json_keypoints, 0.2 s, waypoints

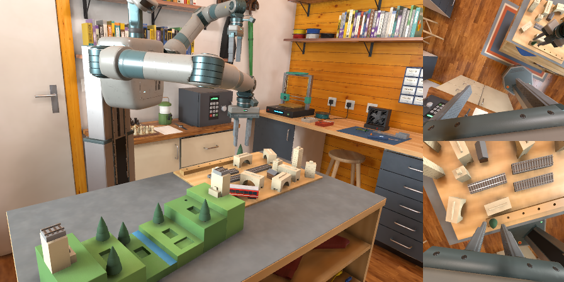R 538 60 89, -1 0 -100, -84 -54 1, 41. L 388 401 435, 0 0 -100, 0 -100 0, 128. Base. Camera 835 -1153 470, -32 90 -29, 94 35 4
{"right": {"points": [539.8, 60.3, 208.7, 563.7, 76.8, 88.4, 512.7, 43.8, 89.0]}, "left": {"points": [387.8, 401.2, 554.8, 387.8, 327.0, 434.9, 387.8, 475.0, 434.6]}, "base": [0.0, 0.0, 0.000]}

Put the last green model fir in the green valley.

{"right": {"points": [539.5, 61.1, 203.2, 564.0, 78.3, 83.0, 512.9, 45.2, 83.3]}, "left": {"points": [387.7, 400.7, 554.9, 387.7, 326.4, 435.1, 387.7, 474.4, 434.7]}, "base": [-0.1, 0.0, 0.000]}
